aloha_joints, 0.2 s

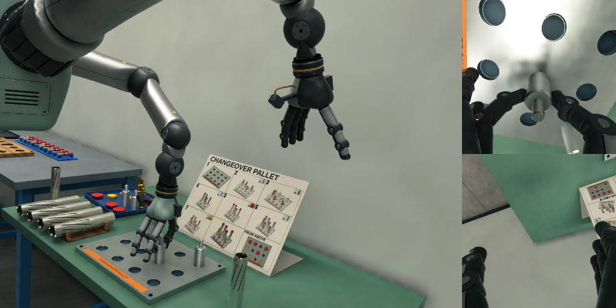R joints 144 64 -133 105 -74 10 37, 562 -426 426, 35 0 -94, 1 100 0, 126, tips 0 -75 145, 23 74 147, 0 74 147, -23 74 147. L joints 81 -3 -116 88 -65 -7 26, 403 -64 65, -2 1 -100, 91 42 -1, 24, tips 0 22 144, 23 -78 145, 0 -21 146, -23 -78 145. Torso joints 874. Base. Camera -30 -970 524, 56 81 -18, 83 -55 12
[1.409, -0.055, -2.019, 1.538, -1.137, -0.130, 0.462, 0.19, 0.000, 0.022, 0.144, 0.023, -0.078, 0.145, 0.000, -0.021, 0.146, -0.023, -0.078, 0.145, 2.508, 1.117, -2.326, 1.825, -1.292, 0.179, 0.647, 1.00, 0.000, -0.075, 0.145, 0.023, 0.074, 0.147, 0.000, 0.074, 0.147, -0.023, 0.074, 0.147, 0.874, 0.000, 0.000, 0.000]

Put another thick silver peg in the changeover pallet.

[1.408, -0.056, -2.020, 1.537, -1.135, -0.130, 0.461, 0.19, 0.000, 0.023, 0.144, 0.023, -0.077, 0.145, 0.000, -0.021, 0.146, -0.023, -0.077, 0.145, 2.508, 1.116, -2.327, 1.824, -1.292, 0.179, 0.646, 1.00, 0.000, -0.075, 0.145, 0.023, 0.074, 0.147, 0.000, 0.074, 0.147, -0.023, 0.074, 0.147, 0.874, 0.000, 0.000, 0.000]
